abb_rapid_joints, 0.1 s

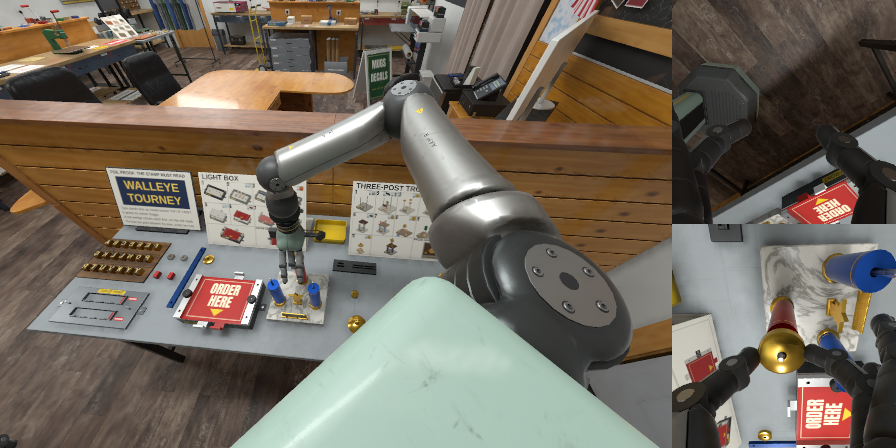R joints 100 37 -117 108 -68 1 20, 491 -199 188, -1 -1 -100, -75 66 0, 36, tips 0 -29 144, 23 78 145, 0 24 146, -23 78 145. L joints 115 75 -127 115 -76 1 -50, 420 422 223, 0 0 -100, 100 4 0, 56, tips 0 37 145, 23 -95 136, 0 -36 147, -23 -95 136. Torso joints 906. Base. Camera 116 -48 780, 51 -42 -75, -63 -77 0
T_ROB_R: MoveAbsJ [99.6,37.5,-116.9,107.5,-68.5,1.1,19.8], vmax, fine, tool0;
T_ROB_R: g_MoveTo 35.8;
T_ROB_R: Set_thumb [0.0,-29.4,144.5];
T_ROB_R: Set_index [23.0,77.9,145.4];
T_ROB_R: Set_middle [0.0,24.2,145.9];
T_ROB_R: Set_ring [-23.0,78.3,145.3];
T_ROB_L: MoveAbsJ [115.4,74.9,-126.9,115.0,-76.0,0.7,-49.5], vmax, fine, tool0;
T_ROB_L: g_MoveTo 55.6;
T_ROB_L: Set_thumb [0.0,37.3,144.6];
T_ROB_L: Set_index [23.0,-94.6,135.9];
T_ROB_L: Set_middle [0.0,-36.0,146.7];
T_ROB_L: Set_ring [-23.0,-94.6,135.9];
Set_torso [905.7];
Set_base [0.0,0.0,0.0];

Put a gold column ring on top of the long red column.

T_ROB_R: MoveAbsJ [98.2,37.1,-117.3,106.5,-67.5,0.1,19.2], vmax, fine, tool0;
T_ROB_R: g_MoveTo 21.3;
T_ROB_R: Set_thumb [0.0,-19.8,142.2];
T_ROB_R: Set_index [23.0,77.8,145.4];
T_ROB_R: Set_middle [0.0,9.8,141.6];
T_ROB_R: Set_ring [-23.0,78.5,145.2];
T_ROB_L: MoveAbsJ [115.3,74.8,-126.9,115.0,-75.9,0.7,-49.5], vmax, fine, tool0;
T_ROB_L: g_MoveTo 56.1;
T_ROB_L: Set_thumb [0.0,37.1,144.7];
T_ROB_L: Set_index [23.0,-98.5,132.2];
T_ROB_L: Set_middle [0.0,-35.4,146.6];
T_ROB_L: Set_ring [-23.0,-98.5,132.1];
Set_base [0.1,0.0,0.0];
